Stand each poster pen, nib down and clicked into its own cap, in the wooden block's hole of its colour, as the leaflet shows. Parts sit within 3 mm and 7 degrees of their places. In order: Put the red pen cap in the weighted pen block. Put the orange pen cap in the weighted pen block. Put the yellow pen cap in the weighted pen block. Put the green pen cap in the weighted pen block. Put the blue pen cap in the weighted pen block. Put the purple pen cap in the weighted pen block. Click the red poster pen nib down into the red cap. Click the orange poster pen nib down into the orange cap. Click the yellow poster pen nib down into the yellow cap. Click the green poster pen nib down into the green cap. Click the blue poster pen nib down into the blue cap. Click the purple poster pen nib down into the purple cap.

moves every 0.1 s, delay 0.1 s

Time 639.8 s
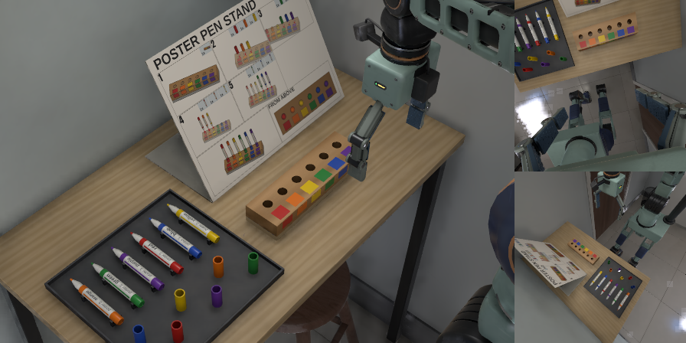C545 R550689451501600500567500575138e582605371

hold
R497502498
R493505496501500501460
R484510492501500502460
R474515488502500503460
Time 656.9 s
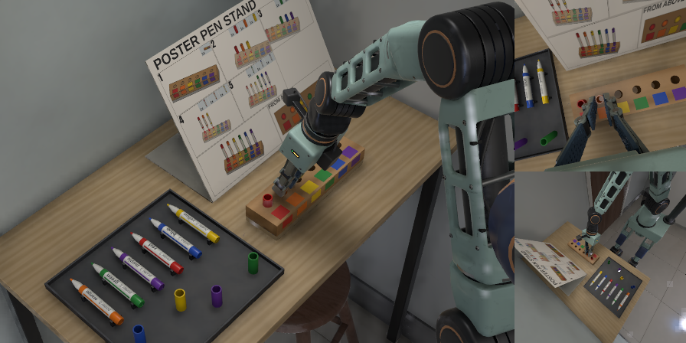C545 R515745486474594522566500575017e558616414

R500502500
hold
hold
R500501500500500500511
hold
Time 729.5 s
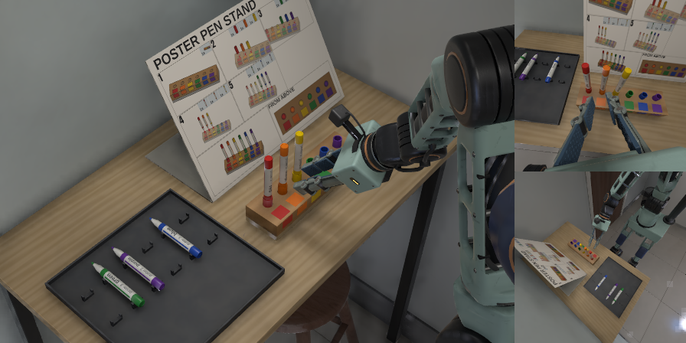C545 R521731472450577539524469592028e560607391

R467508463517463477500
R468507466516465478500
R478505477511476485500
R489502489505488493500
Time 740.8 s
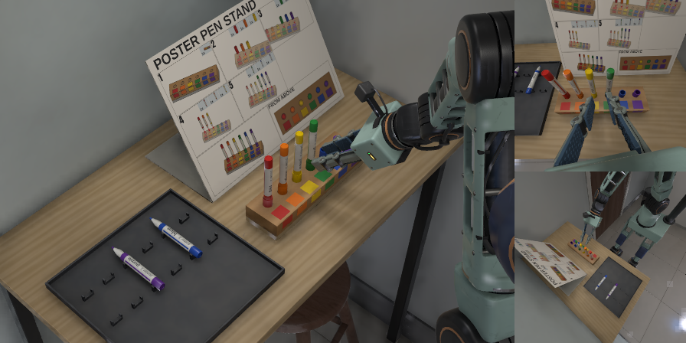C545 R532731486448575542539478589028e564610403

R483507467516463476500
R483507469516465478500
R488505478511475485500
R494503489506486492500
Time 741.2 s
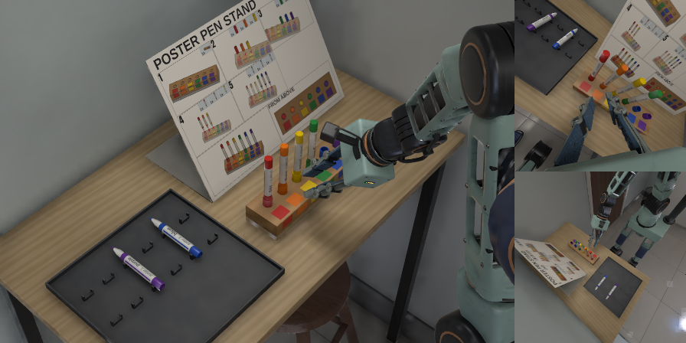C545 R526734474454582535485454587028e564608396

R496502494503492495500
R496502493503493495500
R496501493503493496500e507499498
R497501494503493496500e513499500
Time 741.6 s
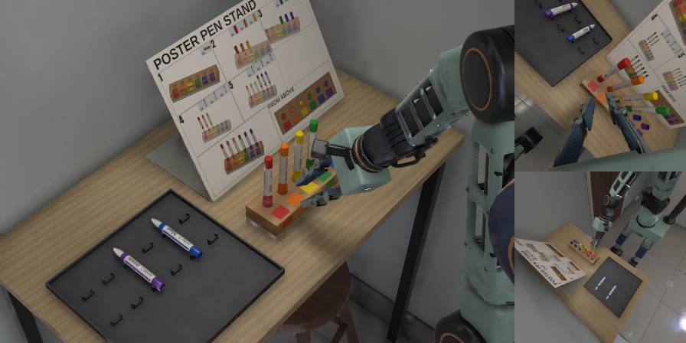C545 R524735471456583534471451582028e565607394

R498502494503493495500e515499501
R496501493503493495500e514499501
R496501494503492496500e512500500
R495502493504491495500e511500501
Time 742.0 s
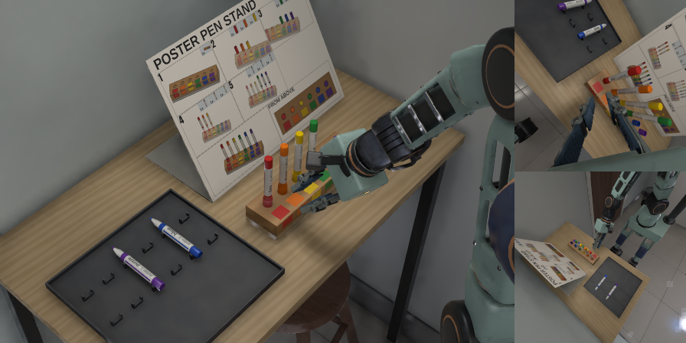C545 R523735469458585533459450576028e571607395

R492503492505490494500e512501503
R490501493507488494500e512501504
R489501493507487494500e509501504
R489502493507488493500e504501503
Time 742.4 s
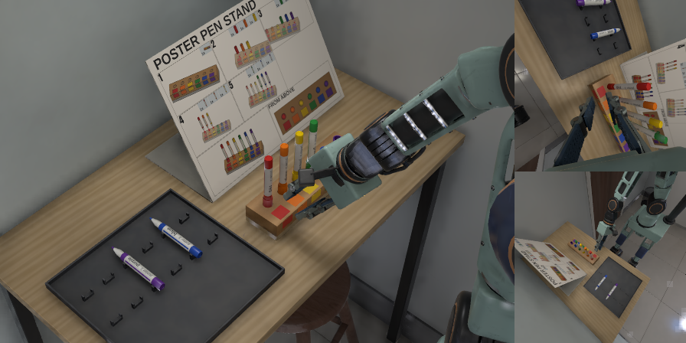C545 R520736466460585534444448565028e575607395

R488502493507488493500
R481503493510482492500
R470504494516475489500
R463505496519472488500
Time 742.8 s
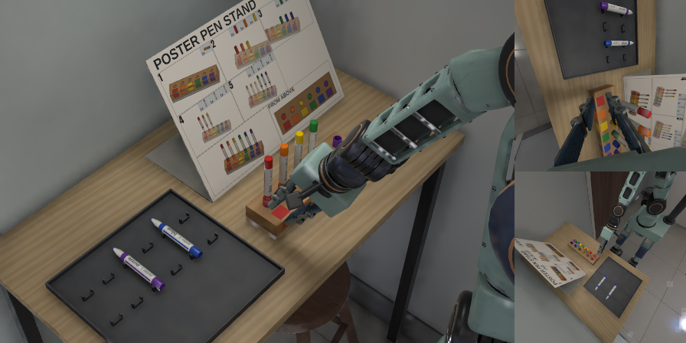C545 R513737463462585537425449541028e575608397

R460504497519471489500
R462504498518474490500
R463504499518474490500
R464504499517475491500
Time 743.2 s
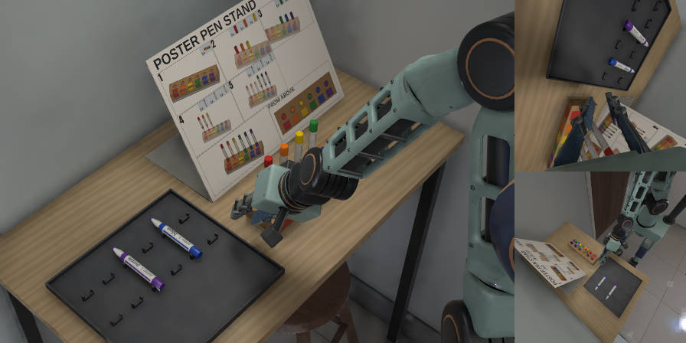C545 R494740462459580544409461486028e563610404

R464503499517475491500
R463504498518475490500
R460506498519473490500
R462507498518474490500
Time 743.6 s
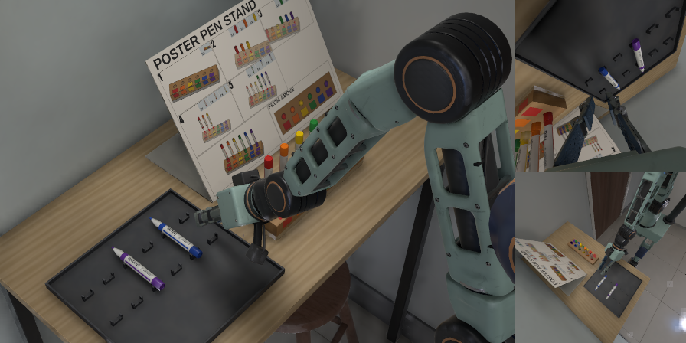C545 R480741462453575547416480449028e550612402

R470508498515479492500
R479507498510486495500
R490507499505493498500e483507496
R498505500e490504497
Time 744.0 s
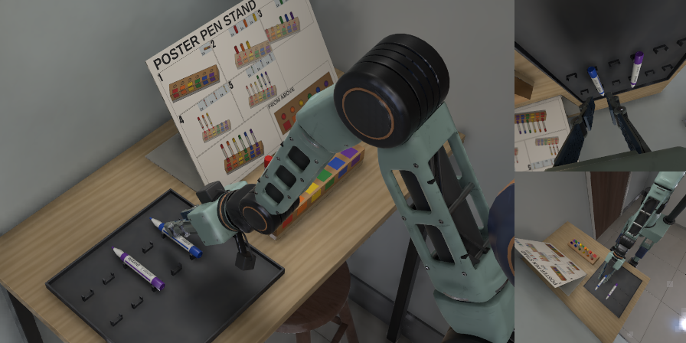C545 R469745462447571547433500426028e534618399

hold
R500501500500500500500
hold
R500500500
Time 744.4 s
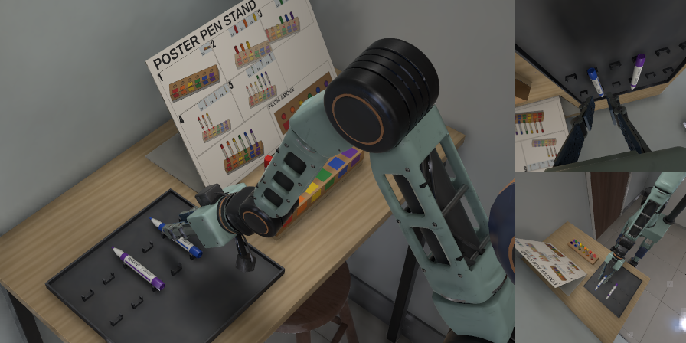C545 R469746462447571547434500425028e532618398

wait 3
R500504500
R500509499
R500516499e483510500
R500519500e478513499
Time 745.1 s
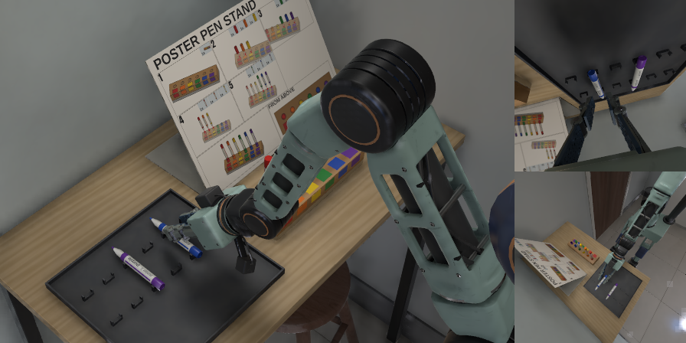C545 R469748462447571547434500425028e529620399

R500516500e482511499
R501511500e488508499
hold
hold
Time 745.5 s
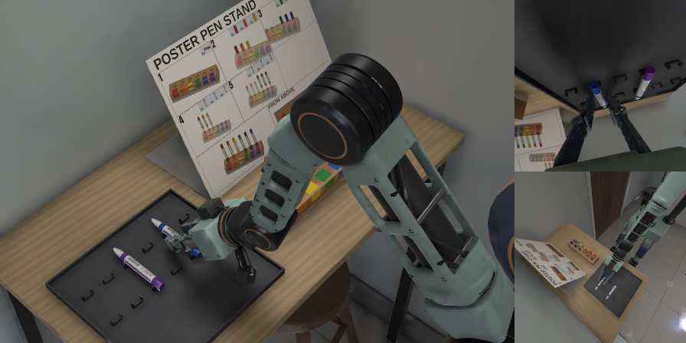C545 R469754462447571547434500425028e524624399

R500500500
R500501500500500500472
hold
hold
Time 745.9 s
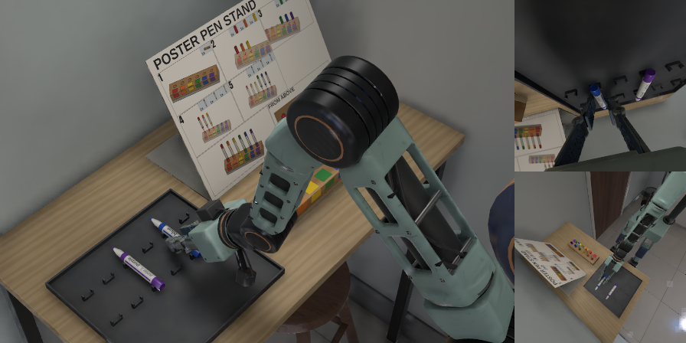C545 R469755461447571547434500425015e523624399

hold
hold
hold
R500495500
R501489501500501500500e505493492
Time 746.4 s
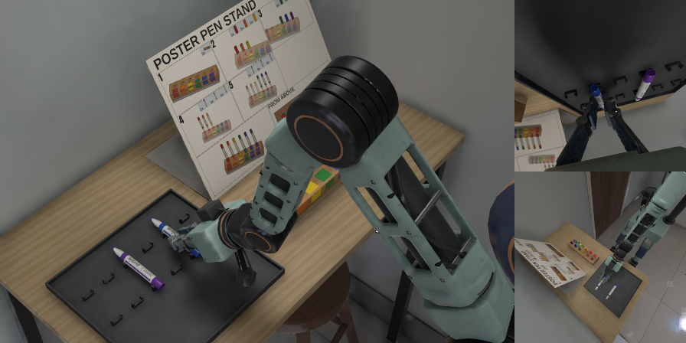C545 R469755461447571547434500425014e523624399

R504480502497503502500e511488488
R508472505494508505500e521483489
R517465512488516510500e538478498
R524462518483523515500e551477504
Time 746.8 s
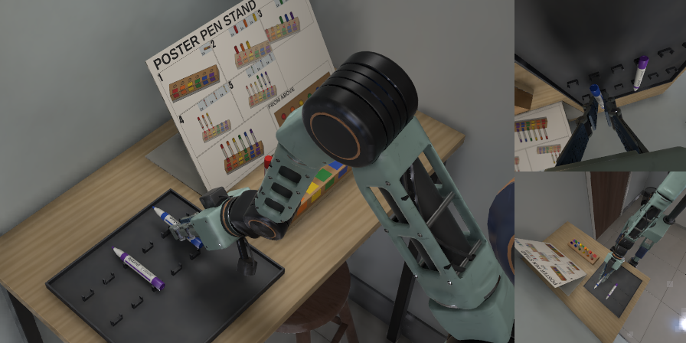C545 R471746463447571547429494429014e529619395

R528463520481525517500
R528468519481525517500
R525472518482524516500
R521477515484520513500
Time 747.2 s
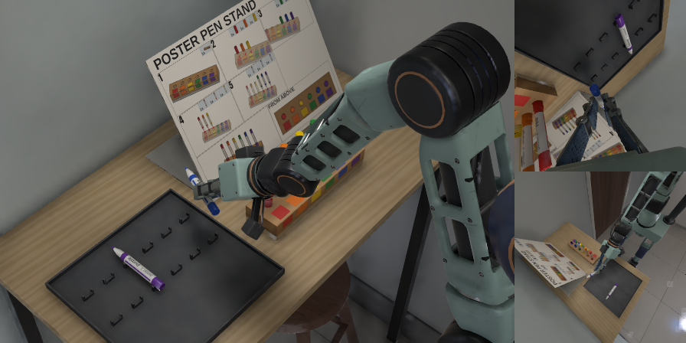C545 R482731470448571547415461465014e550610396

R518480513487517512500
R517481513488517511500
R517482512487516511500
R517483512488516511500
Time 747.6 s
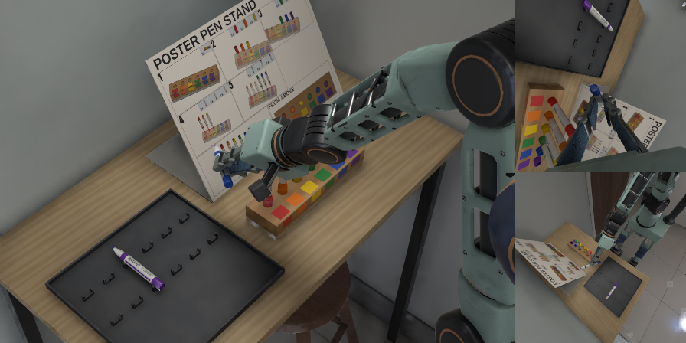C545 R490722476448571547419441498014e563608395

R517485511489515510500
R514484510489514510500
R515485511489514509500
R518484512487517511500
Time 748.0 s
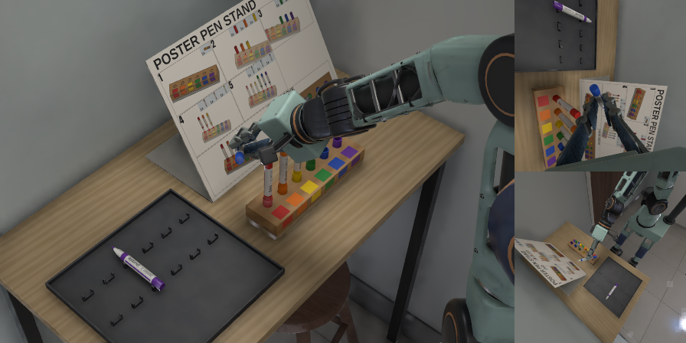C545 R497715481447571547431432526014e569607393

R524481516482523515500
R530479520478528519500
R534480524476532521500
R537480526474535523500
